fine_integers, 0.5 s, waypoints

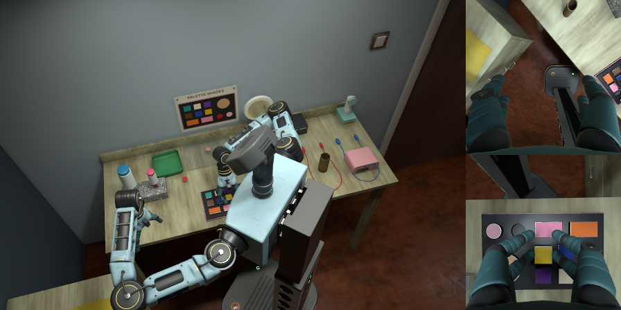R 290 -136 47, -27 28 -92, 71 70 0, 25, tips 19 -21 131, 19 21 131, -19 21 131, -19 -22 131. L 407 241 248, 0 0 -100, 0 -100 0, 112, tips 19 66 131, 19 -66 131, -19 -66 131, -19 66 131. Base. Camera -246 570 1440, 36 -52 -78, -85 -52 -5
29045,-13638,4669,-10669,-25513,-2227,2537,1857,-2099,13098,1857,2058,13099,-1857,2135,13065,-1857,-2166,13091,40653,24066,24807,31405,6,-37,11170,1857,6610,13105,1857,-6606,13105,-1857,-6606,13105,-1857,6612,13102,0,0,0

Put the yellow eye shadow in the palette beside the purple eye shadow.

28977,-13691,3490,-10785,-25470,-2237,2592,1857,-2119,13104,1857,2129,13043,-1857,1819,13014,-1857,-1666,13091,40664,24062,24803,31411,6,-20,11170,1857,6610,13105,1857,-6606,13105,-1857,-6606,13105,-1857,6612,13102,4,9,1
